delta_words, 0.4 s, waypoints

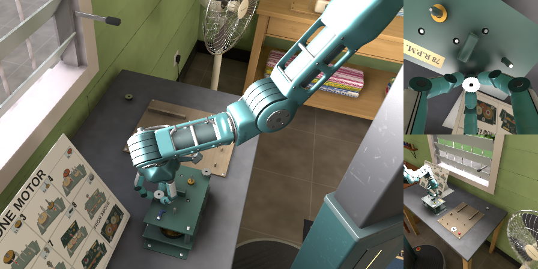R -38 795 590, 0 100 -1, -29 -1 -96, 24, tips 0 -20 151, 18 10 151, -17 10 151. Base. Camera 892, 6 70 71, 100 -9 0

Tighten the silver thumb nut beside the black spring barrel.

R near 1 ccw 50 tipleft 1 open 2t500500501i500500501m499500501
